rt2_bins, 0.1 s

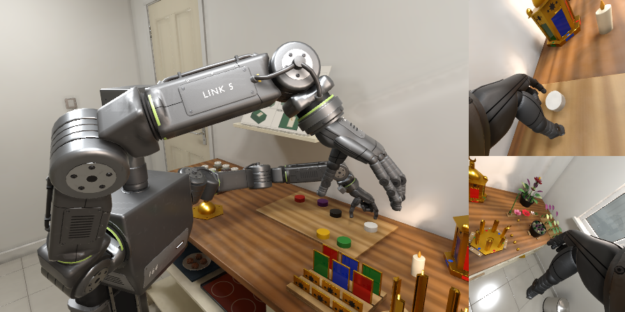R 568 -107 1299, 0 0 -100, 100 0 0, 81, tips 13 -10 103, 18 89 104, 3 90 105, -11 90 102, -24 88 86. L 591 570 923, -1 0 -100, -99 -16 1, 48, tips 13 2 104, 13 -80 104, 5 -36 62, -8 -34 55, -18 -33 50. Base. Camera 572 -556 1491, -38 88 -29, 92 39 -5

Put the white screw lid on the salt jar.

0 128 128 128 128 128 128 0 128 128 128 128 128 128 128 128 128 128 128 128 128 128 128 131 129 126 128 128 128 104 128 128 128 128 128 128 128 128 128 128 128 128 128 128 128 128 128 128
